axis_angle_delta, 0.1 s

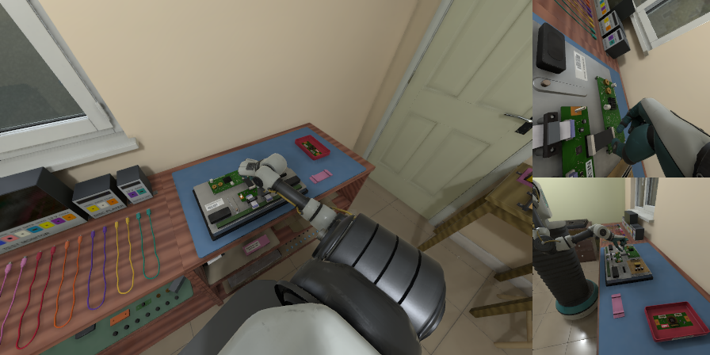R 510 -414 117, 35 -28 -90, 85 50 17, 4, tips 16 31 123, 17 56 122, 6 43 73, -10 40 65, -21 39 59. Base. Head -46 46. Camera 51 -63 713, 48 -50 -72, -72 -70 0

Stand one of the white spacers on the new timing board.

position: 1.2 1.1 -0.1; rotation: -0.44 -0.27 0.86 10.2; gripper: 0.0; thumb: 0.0 0.5 -0.1; index: 0.0 0.2 0.0; middle: 0.0 0.0 0.0; ring: 0.0 0.0 0.0; little: 0.0 0.0 -0.1
base: 0.0 0.0 0.0
